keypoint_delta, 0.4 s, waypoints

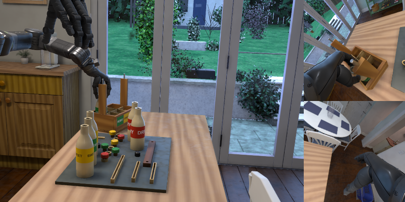R -170 34 662, 0 100 0, 85 0 -53, 96, tips 15 -12 123, 21 106 124, 4 106 125, -13 107 122, -28 104 102. L -226 330 1507, 0 100 0, -73 0 -68, 30, tips 15 -23 124, 24 -67 125, 5 -69 125, -10 -42 57, -22 -41 52. Base. Camera 494, 1 23 97, 100 -4 0

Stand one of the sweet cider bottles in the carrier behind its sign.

R500500500499499500499500500t500500500 L505405484496501496503501502t500501500i499495500m501496500r500502508l501502508 B500500500
